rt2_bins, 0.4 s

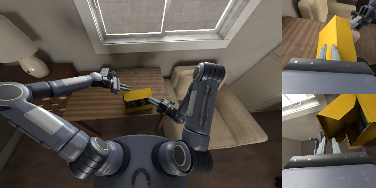R 403 -66 937, 57 82 6, -8 12 -99, 18. L 478 96 965, 16 -80 -57, -98 -20 0, 14. Base. Head 0 54. Camera 46 0 1504, 58 0 -81, 0 -100 0

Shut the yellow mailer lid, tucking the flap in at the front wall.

0 113 131 129 91 155 147 212 120 126 121 128 128 128 222 128 128 128 128 128
